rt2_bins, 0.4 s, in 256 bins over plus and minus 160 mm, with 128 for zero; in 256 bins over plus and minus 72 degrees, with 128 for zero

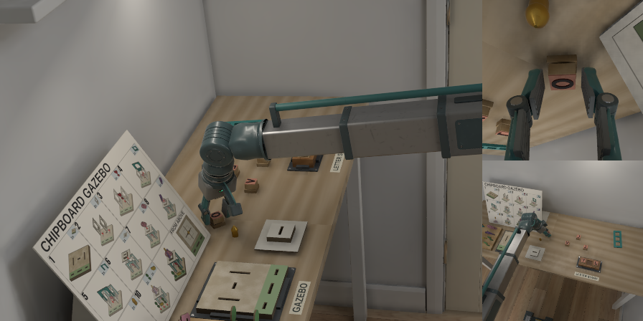R 856 -49 830, 23 -26 -94, 75 66 0, 38. Base. Camera 308 1369 1805, 28 -83 -49, -96 -25 -11

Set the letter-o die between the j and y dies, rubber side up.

0 128 128 128 128 128 128 210 128 128 128
